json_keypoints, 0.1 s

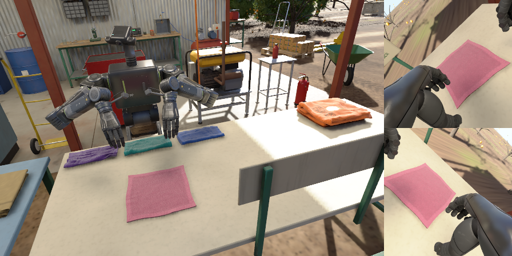R 541 -108 982, 1 5 -100, 98 21 2, 64, tips 15 7 124, 21 87 126, 4 87 125, -13 87 122, -27 85 110. L 541 112 981, 1 -6 -100, -98 20 -2, 65, tips 15 -7 124, 21 -87 125, 4 -86 125, -12 -87 122, -28 -89 109. Base. Camera 1496 11 1516, -85 20 -48, 26 96 -6
{"right": {"points": [540.2, -114.4, 1102.0, 499.5, -117.0, 981.5, 582.1, -99.4, 982.8], "thumb": [15.0, 7.2, 124.1], "index": [21.3, 86.7, 125.6], "middle": [3.8, 86.6, 125.1], "ring": [-12.5, 87.1, 121.6], "little": [-26.7, 84.6, 110.4]}, "left": {"points": [540.2, 119.6, 1101.2, 499.4, 121.0, 980.5, 582.7, 103.7, 982.2], "thumb": [14.9, -6.6, 124.1], "index": [20.8, -87.0, 125.4], "middle": [4.0, -86.5, 125.4], "ring": [-12.5, -87.0, 121.9], "little": [-27.7, -88.6, 109.2]}, "base": [0.0, 0.0, 0.000]}

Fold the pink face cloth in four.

{"right": {"points": [539.7, -115.9, 1101.9, 498.8, -118.2, 981.4, 581.8, -100.4, 982.8], "thumb": [15.0, 7.1, 124.1], "index": [21.3, 86.6, 125.6], "middle": [3.9, 87.1, 125.1], "ring": [-12.3, 86.8, 121.6], "little": [-28.0, 88.0, 109.3]}, "left": {"points": [539.6, 117.9, 1101.6, 498.9, 119.7, 980.9, 582.4, 102.3, 982.7], "thumb": [15.2, -6.2, 124.4], "index": [20.7, -87.3, 125.3], "middle": [3.5, -87.2, 125.5], "ring": [-12.2, -86.7, 121.6], "little": [-28.1, -88.1, 109.3]}, "base": [6.5, 11.6, -0.001]}
